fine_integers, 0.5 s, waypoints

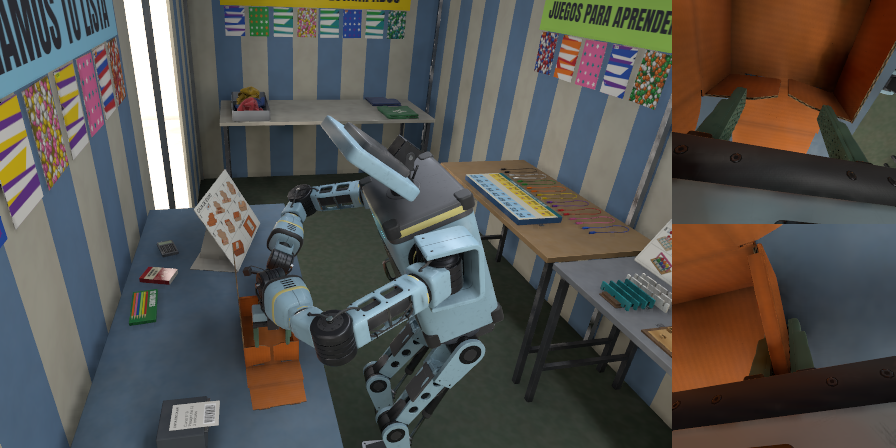R 520 -130 19, 39 -1 -92, 8 -100 4, 11. L 478 109 86, 2 0 -100, -100 -4 -2, 79. Base. Camera 508 1204 1041, -16 -87 -46, -99 17 4
52018,-13021,1906,30523,1325,6125,1144,47816,10878,8627,-22616,21660,-218,7865,0,0,0

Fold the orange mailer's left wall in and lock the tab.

52239,-13117,891,30496,1038,6380,144,47429,15108,10885,-25553,18081,180,2284,-39,-24,0
